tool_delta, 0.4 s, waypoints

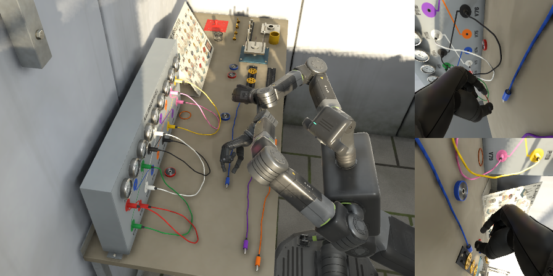R 149 1120 1367, 10 64 76, -98 -6 18, 8, tips 15 30 125, 15 64 126, 6 44 74, -10 40 66, -22 39 60. L 80 1119 951, -16 64 -75, 98 5 -16, 9, tips 16 -30 124, 16 -64 126, 6 -44 74, -10 -40 66, -21 -39 59. Base. Camera 1182, 0 71 71, 100 0 0

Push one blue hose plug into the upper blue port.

R500500500500500500499t500500500i500500500r500500500l500500500 L522499518500500500500t500500500i500501500m500501500r500500500l500500500 B500500500
